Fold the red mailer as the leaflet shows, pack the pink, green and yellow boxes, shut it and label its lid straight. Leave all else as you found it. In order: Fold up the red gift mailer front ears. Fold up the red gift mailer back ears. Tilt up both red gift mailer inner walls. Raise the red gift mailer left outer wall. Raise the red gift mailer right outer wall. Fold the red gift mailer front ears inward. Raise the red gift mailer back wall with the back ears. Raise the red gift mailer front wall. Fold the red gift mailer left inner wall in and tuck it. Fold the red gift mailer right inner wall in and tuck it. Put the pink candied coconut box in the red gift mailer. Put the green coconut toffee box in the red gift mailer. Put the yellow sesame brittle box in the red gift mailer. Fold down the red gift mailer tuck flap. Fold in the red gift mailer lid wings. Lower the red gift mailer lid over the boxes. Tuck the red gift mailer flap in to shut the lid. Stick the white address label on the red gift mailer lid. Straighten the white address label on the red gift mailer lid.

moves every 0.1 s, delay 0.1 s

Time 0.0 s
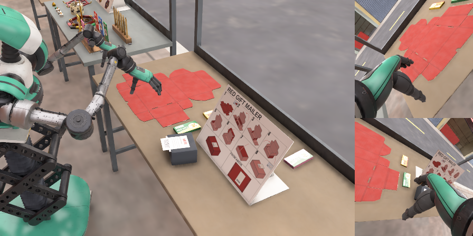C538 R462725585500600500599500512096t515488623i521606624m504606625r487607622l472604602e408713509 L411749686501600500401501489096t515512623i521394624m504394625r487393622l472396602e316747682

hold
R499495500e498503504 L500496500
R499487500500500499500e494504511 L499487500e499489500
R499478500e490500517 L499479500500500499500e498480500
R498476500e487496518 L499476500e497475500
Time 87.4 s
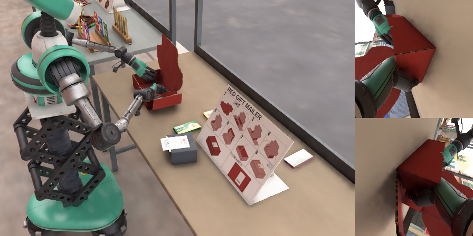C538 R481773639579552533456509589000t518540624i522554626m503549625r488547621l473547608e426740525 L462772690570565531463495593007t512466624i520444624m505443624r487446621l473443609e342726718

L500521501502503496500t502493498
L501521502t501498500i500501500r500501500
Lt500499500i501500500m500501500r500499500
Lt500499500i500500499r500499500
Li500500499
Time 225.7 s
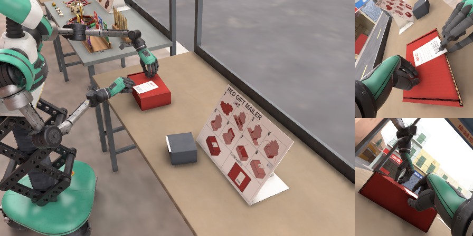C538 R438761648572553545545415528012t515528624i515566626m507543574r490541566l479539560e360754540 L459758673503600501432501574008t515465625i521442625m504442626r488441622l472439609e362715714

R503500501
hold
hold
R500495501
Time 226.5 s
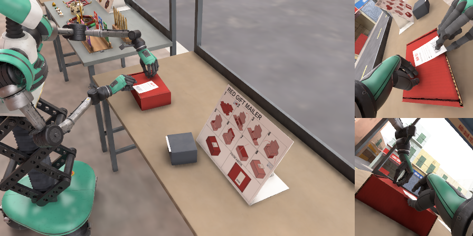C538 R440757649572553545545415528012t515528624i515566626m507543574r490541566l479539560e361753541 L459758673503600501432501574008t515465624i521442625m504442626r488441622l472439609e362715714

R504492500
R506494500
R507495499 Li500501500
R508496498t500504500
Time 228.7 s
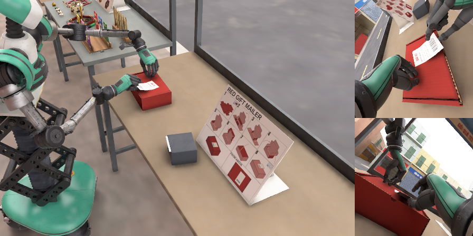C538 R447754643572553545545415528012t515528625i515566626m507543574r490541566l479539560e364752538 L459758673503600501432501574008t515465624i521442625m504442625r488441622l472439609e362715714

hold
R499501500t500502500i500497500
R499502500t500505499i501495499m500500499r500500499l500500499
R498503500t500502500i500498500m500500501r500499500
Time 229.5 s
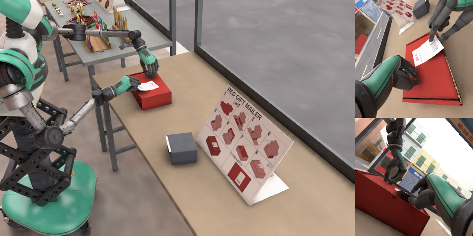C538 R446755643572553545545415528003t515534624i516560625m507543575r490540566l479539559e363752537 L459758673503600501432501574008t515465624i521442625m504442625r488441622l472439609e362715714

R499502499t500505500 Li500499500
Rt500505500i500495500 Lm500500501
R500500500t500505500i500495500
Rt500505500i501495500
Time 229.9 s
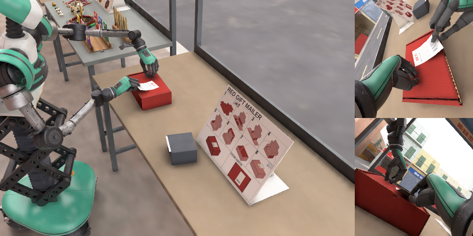C538 R446756642572553545545415528000t515539624i516555626m507543575r490540567l479539560e363752537 L459758674503600501432501574008t515464624i521442625m504442625r488441622l472439609e362715714

Rt501504498i501495498m500500499r500500499l500500499 Lt500501501
Rt501505498i501495498m500500497r500500497l501500498
Rt501506498i501493498l501500497
Rt500506499m500500497r500500497
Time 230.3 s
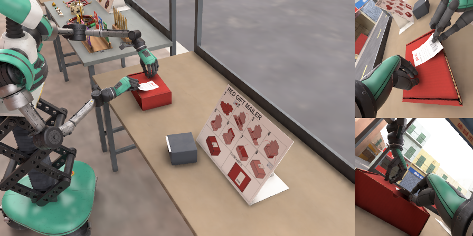C538 R446756642572553545545415528000t515540624i517553626m507543574r490540566l479539559e363752537 L459758673503600501432501574008t515464625i521441625m504442625r488441622l472439609e362715714

R502496501499499501500m500500497r500500497l500501498 Li500501500
R504491503499499502500m500500497 Lt499501500
R508486505498499503500i501495498r500501498l500501498e516493500
R510483507498499504500
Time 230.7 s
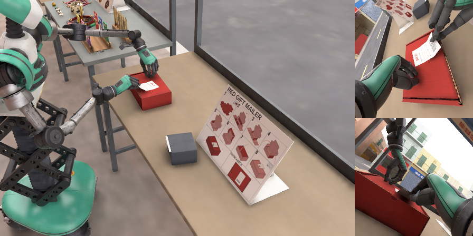C538 R447755643571554545545416529000t515540625i517552626m507543570r490540562l479539556e364752537 L459758674503600502432501574007t515464625i521442625m504442626r488441622l472439609e362715714

R514482508497500505500 Lt500502500
R516481510496500506500
R517481511496500506500
R516481511497500505500 L500502500
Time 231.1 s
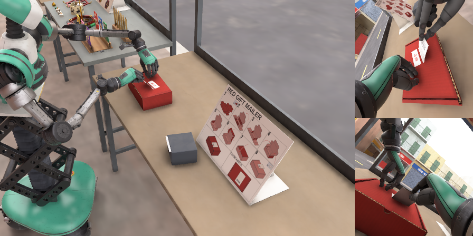C538 R452747647566562543552421534000t515541625i517553626m507543569r490541561l479540555e373747539 L459758673503600502432501574007t514465624i521442625m504442625r488441622l472439609e362715714

R515480510
R513479509 Li500499500m500499500
R510481506501500497500i500496499
R507483505503500495500t501506498e504497505
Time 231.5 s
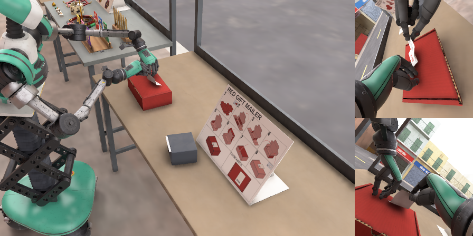C538 R458739651564564542554423535000t515540625i517551625m507543569r490541561l479540555e381742543 L459758674503600502432501574008t515465624i521442625m504442625r488441622l472439609e362715714

R504486502505500493500
R501488500505500493500
R499493499503500495500
R499497500
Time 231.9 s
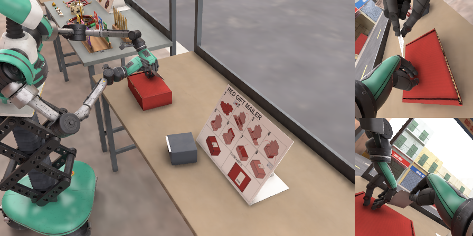C538 R460733651570556545547417530000t515540625i516552626m507543569r490541561l479540555e381742545 L459758673503600502432501574008t515465624i521442625m504441625r488441622l472439609e362715714

hold
Lt501501501
L500501500
L499497502
R500501501501501500500 L498492504t501501500
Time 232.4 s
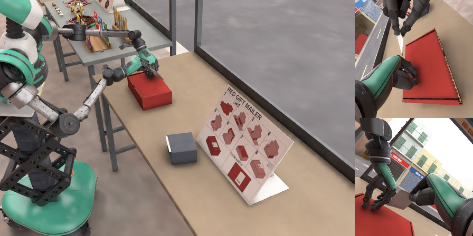C538 R460733651570555546546416530000t515540625i516552626m507543569r490541561l479540555e380742545 L459758674503600502432501574008t515465625i521441625m504441625r488441622l472439609e362715714

R497504501503505499500 L498486509
R494507502506510498500 L498483514t500499499
R492508502508513497500 L498484517
R492508503508514497500 L499487517
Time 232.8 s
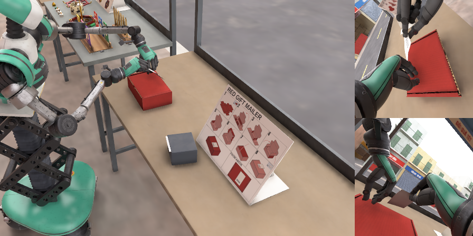C538 R459735652574552543547415523000t515540625i517552626m507543569r490541561l479540555e376746549 L458753677503600501432501574009t516465625i521441625m504441625r488441622l472439609e361713716

R493509502508514498500 L501490512
R494508502507513498500 L502492508
R495505501505508498500 L502495504
hold
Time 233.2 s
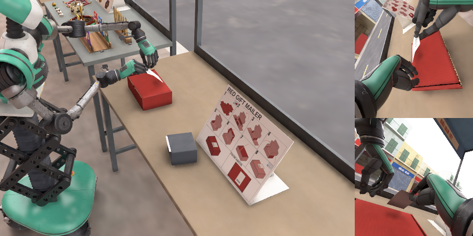C538 R456738652583545532546411503000t515540625i516552626m507543569r490541561l479540555e368750558 L458748683503600501432501574008t516464624i521441625m504441625r488441622l472439609e361711717

hold
hold
hold
R500507500
R499514499500501500500
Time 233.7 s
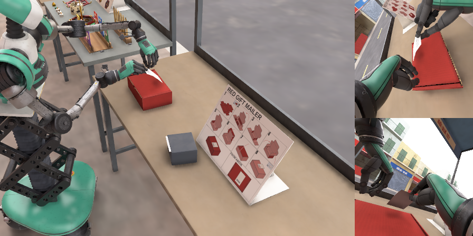C538 R456738652584544532546411502000t515540625i516552626m507543569r490541561l479540555e367750559 L458748683503600501432501574008t516464624i521441625m504441625r488441622l472439609e361711717

R496519497
R494518496 L500499498
R492517496499500502500 L504499492
R492517496498500504500 L508498485
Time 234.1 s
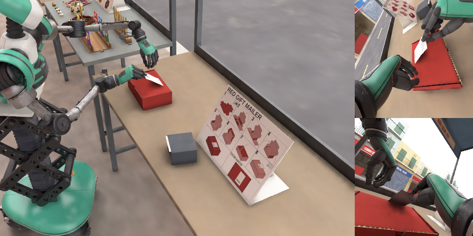C538 R454746651584544531546411501000t515540625i516552626m507543569r490541561l479540555e366751558 L458748682503600501432501574008t516464624i521441625m504441625r488441622l472439609e361711717

R492516496498500505500 L511497481
R494515497497500506500e496502496 L511496481500501500500
R496512498497500508500 L510497480
R498509499496500509500 L510498481
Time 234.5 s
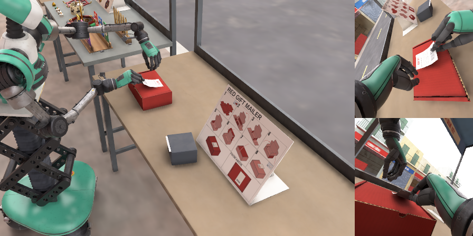C538 R451753650580552530553415505000t515540625i516552626m507543569r490541561l479540555e363753557 L463747675503600501433501574008t516464624i521441625m504441625r488441622l472439609e366712713

R499506500497500507500 L510498481
R499503500497500505500 L510497482e512497491
R500502500 L507497488
R500500500
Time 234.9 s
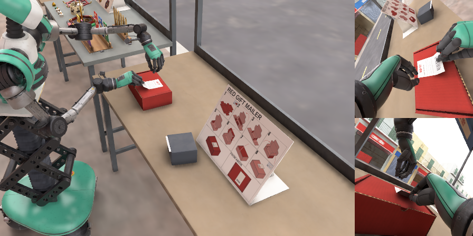C538 R451755650575560527560421508000t515540625i517552626m507543569r490541561l479540555e362753557 L467746667503600501433501574008t516464624i521441625m504441625r488441622l472439609e371712709

L500500500
hold
hold
hold
hold
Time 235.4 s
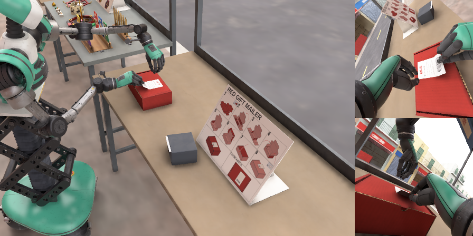C538 R451755650575560527561421508000t515540625i517552626m507543569r490541561l479540555e362753557 L467746667503600501433501574008t516464624i521441625m504441625r488441622l472439609e372711708

R500499500
hold
hold
R499499499500498500500 L500508491
R498499498500497500500 L500516483
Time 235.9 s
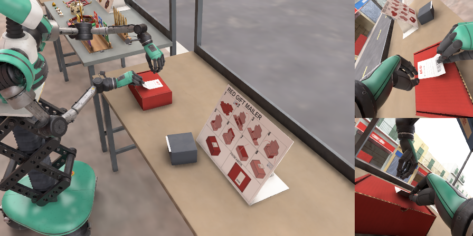C538 R451755650575560527561421508000t515540625i517552626m507543569r490541561l479540555e362753557 L467747667503600501433501574008t516464624i521441625m504441625r488441622l472439609e372711708

R498500498t502507498 L499520479
R499500499500499500500 L500518483
L500516489
L500513495
